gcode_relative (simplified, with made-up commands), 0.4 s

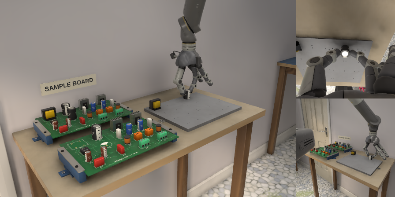R 468 -460 45, 0 0 -100, -64 -77 0, 27, tips 0 -28 176, 30 124 157, 0 22 178, -30 121 160. Base. Camera 395 658 404, 21 -92 -34, -98 -21 -2

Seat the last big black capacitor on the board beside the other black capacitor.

G91 G1 X6.0 Y16.2 Z40.5 A-0.2 B0.4 C6.1 S9.8
M100 (thumb) 0.0 6.0 -2.4
M100 (index) 0.0 -9.9 7.6
M100 (middle) 0.0 -7.4 -2.5
M100 (ring) 0.0 -12.5 9.9
